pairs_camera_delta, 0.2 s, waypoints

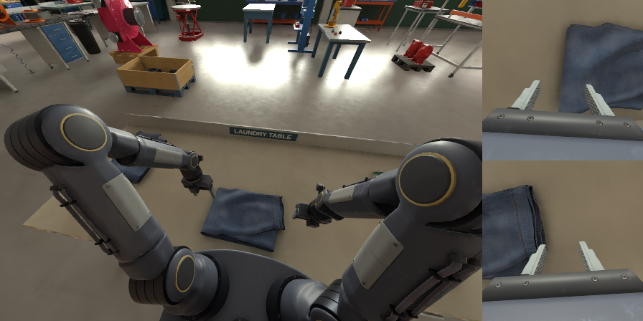R 253 237 660, -4 49 87, 98 21 -7, 56. L -162 150 716, 14 68 72, 97 6 -24, 77. Base. Head 11 49. Camera 1581, 0 -66 -75

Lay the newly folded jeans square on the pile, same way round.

R: position x=-20 y=-2 z=+4 rotation rx=-1.6 ry=-1.1 rz=+1.0 grip=+12 | L: position x=+7 y=+6 z=-1 rotation rx=-0.1 ry=+1.1 rz=-1.0 grip=-3 | base forward=+0 left=+0 turn_left=+0.0
